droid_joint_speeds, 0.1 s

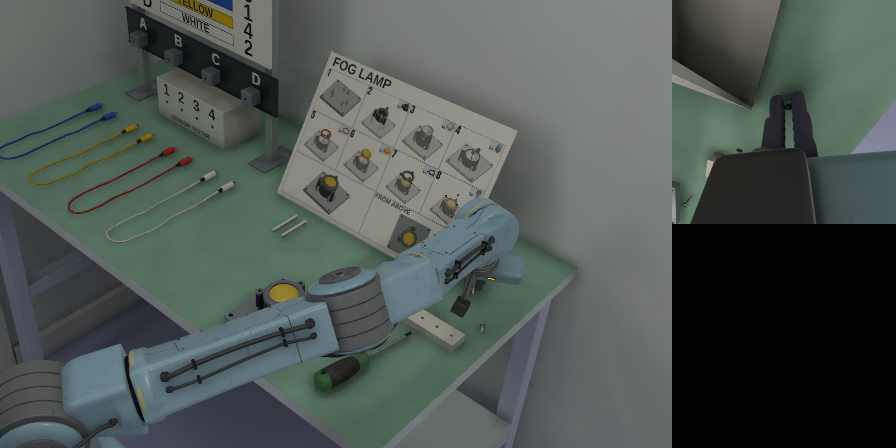R joints 32 78 61 43 -67 69 -51, 807 -148 823, 34 21 -92, 53 -84 0, 8. Torso joints 461. Base. Camera -241 -696 1807, 62 51 -60, 66 -75 5

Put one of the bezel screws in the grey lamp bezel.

[0.03, -0.06, 0.00, 0.05, 0.02, 0.02, 0.01, 1.00, 0.000, 0.000, 0.000, 0.00]
